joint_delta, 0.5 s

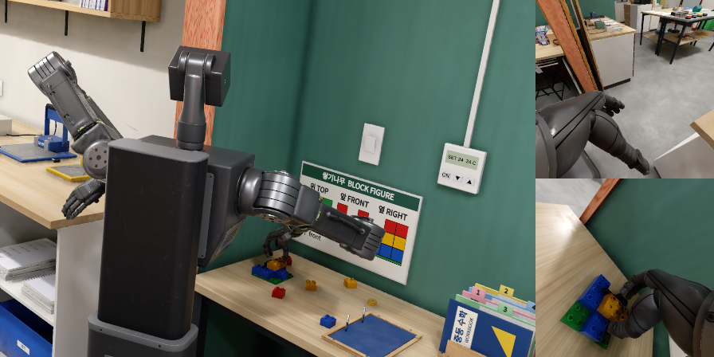R joints 59 40 -74 90 71 -46 -25, 568 -107 67, 19 -6 -98, 40 92 2, 46, tips 12 9 104, 20 68 105, 5 68 105, -9 35 50, -19 34 45. L joints -24 130 -4 144 -99 81 51, 290 415 196, 42 40 -82, 85 -48 21, 81, tips 13 10 103, 18 -89 104, 3 -89 105, -11 -90 102, -24 -88 86. Torso joints 703. Base. Camera -1241 -542 790, 93 26 -25, 29 -95 12

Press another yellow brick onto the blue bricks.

R460584551522557515640501t501500500i500501500m500501500r500499505l501499505 B500500500
